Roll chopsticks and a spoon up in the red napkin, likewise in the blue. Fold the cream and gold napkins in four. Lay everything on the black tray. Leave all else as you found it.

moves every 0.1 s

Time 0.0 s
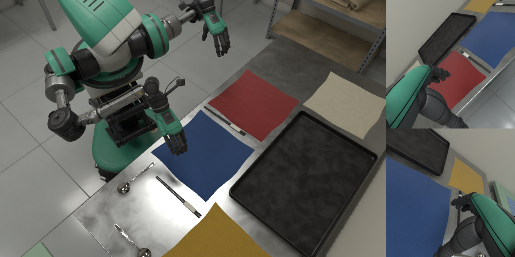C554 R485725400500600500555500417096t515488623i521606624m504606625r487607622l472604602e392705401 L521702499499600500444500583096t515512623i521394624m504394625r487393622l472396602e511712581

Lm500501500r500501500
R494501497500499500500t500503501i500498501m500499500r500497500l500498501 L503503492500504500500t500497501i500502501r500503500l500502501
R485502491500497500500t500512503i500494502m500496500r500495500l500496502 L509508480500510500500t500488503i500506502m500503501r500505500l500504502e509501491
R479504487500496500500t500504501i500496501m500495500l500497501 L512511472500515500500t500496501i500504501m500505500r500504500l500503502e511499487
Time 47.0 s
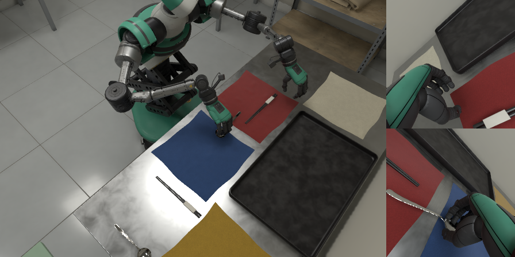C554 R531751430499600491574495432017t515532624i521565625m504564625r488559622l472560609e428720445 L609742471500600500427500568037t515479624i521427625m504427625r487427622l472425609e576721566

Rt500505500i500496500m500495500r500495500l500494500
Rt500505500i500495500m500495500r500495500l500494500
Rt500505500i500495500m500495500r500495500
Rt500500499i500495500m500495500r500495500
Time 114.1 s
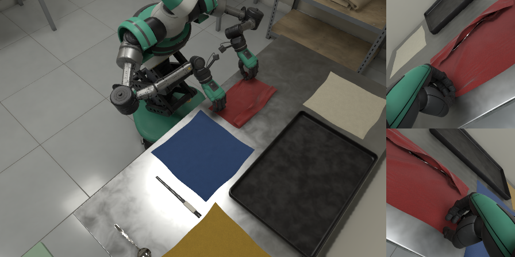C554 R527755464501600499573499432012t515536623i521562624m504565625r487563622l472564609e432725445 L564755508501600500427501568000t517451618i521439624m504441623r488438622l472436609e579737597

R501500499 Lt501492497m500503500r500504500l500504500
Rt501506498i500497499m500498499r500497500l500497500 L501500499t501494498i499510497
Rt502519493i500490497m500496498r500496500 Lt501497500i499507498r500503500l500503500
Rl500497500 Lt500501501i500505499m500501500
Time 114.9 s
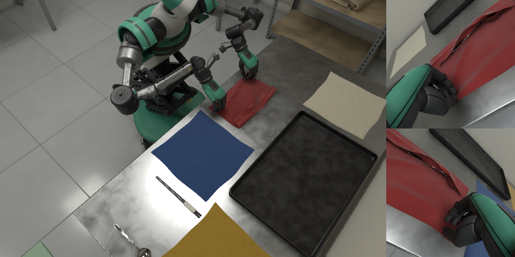C554 R527755464501600499573499432010t515535623i521559625m504560625r487562622l472564609e432725445 L565755507501600500427501568000t515457622i521443624m504442624r488444622l472442610e579737597

Rt499496502i500504501 Lr500502500l500502500
hold
R500500500t500495501i500506500m500502500r500502500l500502500 Lt500502501r500501500
R499498501499500499500t500494501i500503500 Lt500503501r500498500l500498500
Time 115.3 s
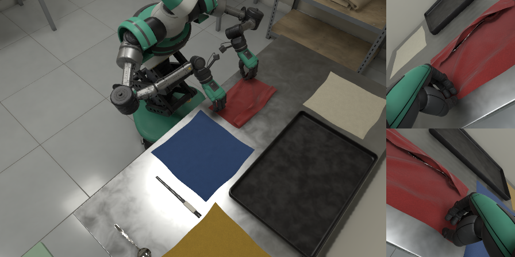C554 R527754464501600499573499432015t515533625i521563626m504561625r487562622l472564609e433725445 L565755507501600500427501568003t515460623i521443625m504442625r488446622l472444610e579737597

R499497502t500493500m500503500r500503500l500503500 Lt500504501i500499501m500500501r500496500l500496500
R498497502499500499500t500496500 Lt500505501r500496500
R498497502t500497499i500502499m500504500r500504500l500504500 Lt500502501i500498501r500501500l500501500
R498499502t500499500 Lt501492498i500503499m500501499r500504500l500504500
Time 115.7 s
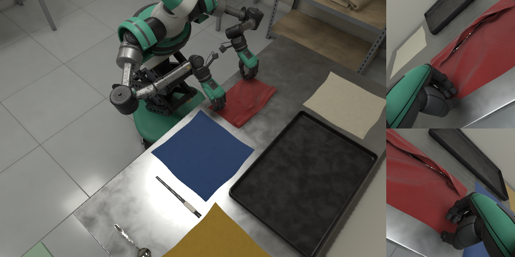C554 R527753464502600498573497432024t515526625i521565626m504565625r487566622l472568609e432725445 L565755507501600500427501568005t515463624i521443625m504442625r488443622l472441610e579737597

R498500502t500498500i500504500m500504500r500504500l500504500 Lt502480493i500509497m501504498
R498500502t500497500i500504500m500504500r500503500l501504500 Lt504470485i499515493m501508496
R498499502t500496500i500505501m500505500r500504500l501504500 Lt504473485i499516493r500501500
R498499501t500496500i500504500m500504500r500504500l500504500 Lt504478488m500506498r500501500l500501500
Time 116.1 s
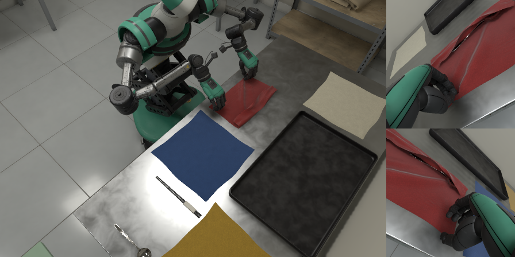C554 R526753465502600498573497432032t515523625i521570625m504570625r487571622l473573609e432725445 L565755507501600500427501568000t514450620i521445624m504447623r488447622l472445609e579737597

R498500501 Lt505480489m500505498
R499501501 Lr500501500
Lt505479488i498516493m500505498r500501500l500501500
R500502500 Lr500501500
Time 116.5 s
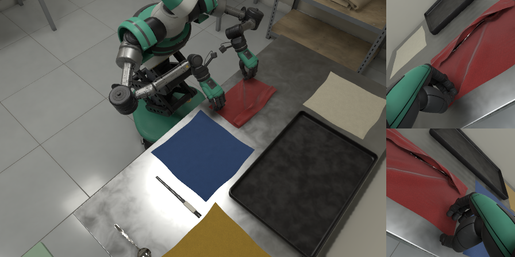C554 R525753465502600498573497432037t515521625i521573625m504573625r487573622l472575609e431725445 L565755507501600500427501568000t514449620i521445625m504447623r488448622l472446610e579737597

R500503500
R500504500 Lm501505498
hold
hold
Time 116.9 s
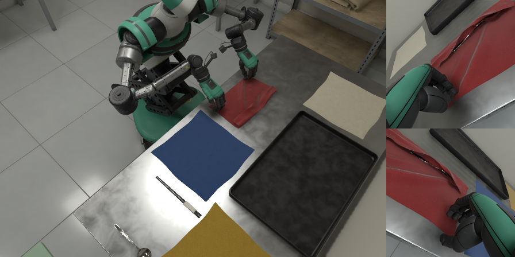C554 R525754466502600498573497432037t514521625i521573625m504573625r487573622l472575609e431725445 L565755507501600500427501568000t514448620i519444625m504448623r488448622l472446610e579737597

L500501500i500518492
R500502500t501502500i500498500m500498500r500498500l500498500
hold
Ri500499500m500499500r500496500l500496500
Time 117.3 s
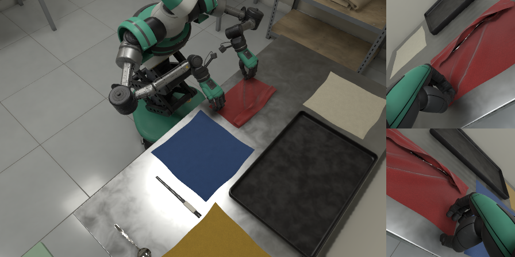C554 R525754466502600498573497432035t515521625i521571625m504571625r487572622l472574609e431725445 L565755507501600500427501568000t514449620i517443625m504447623r488448622l472446610e579737597

R501502499t501510498i500497499m500498499 Lt501510505i504502500m500499502r500502500l501503500
Rt502519496i500492499m500496499 Lt501507505i504504500m500501502r500505500l501505500
Rt502526492i499488497m500494498 Lt501506504i503505500m500502501
Rt502519494m500494499 Lt500502502i501506499m500504500
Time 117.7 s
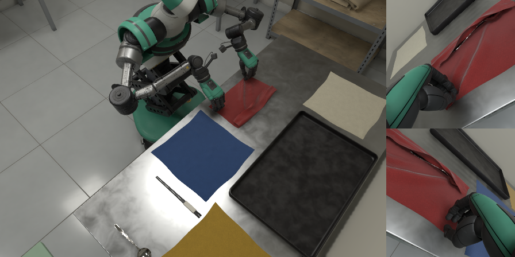C554 R526755465502600498574497432005t516543619i520561623m504566624r487569622l472571609e431726445 L565755507502600500427501568000t515451623i521443626m504449625r487453622l473451610e579737597

Rt499486504i500505502m500502501 Li500508499m500505500
Rt498481507i501507503m500501502r500498500l500498500
Rt498484505 Lt500501501i499509498
R501501499t499497501i501500500m500501500r500495500l500495500 Lt501491497i499512496m500504498
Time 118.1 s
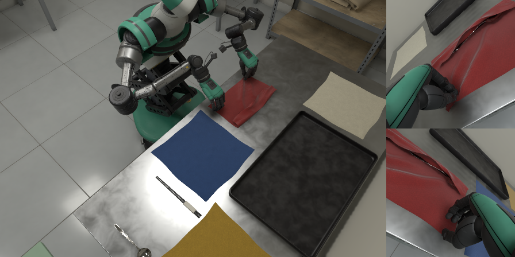C554 R526754465502600498573497432021t515531624i521566625m504566626r487567622l472569609e431726445 L565755507502600500427501568000t515453624i522445627m504452626r488453622l473451610e579737597

Rt500498501i500498500m500498500r500497500l501497500 Lt503478490i498518493m501507496
Rt500499500i500499500m500499500r500495500l501495500 Lt505466482i497525489m501511494
R501502499t501508498i499496499m500497499r500496500l500496500
Rt502519494i499490497m500495498r500496500l500496500
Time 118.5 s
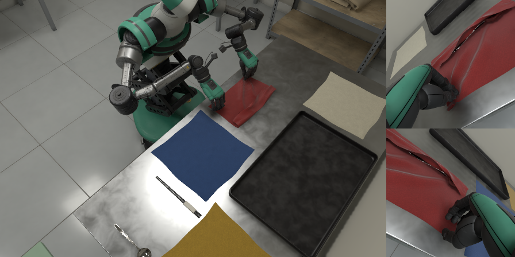C554 R526755465502600498573497432014t516534623i521563625m504564625r487562622l472564609e431726445 L565755507502600500427501568000t516450624i522446627m507453625r488453622l473451610e579737597

Rt503528489i499486495m500492497
Rt502520491
Rt498485505i501505502m500502502r500502500l500502500
Rm500504503
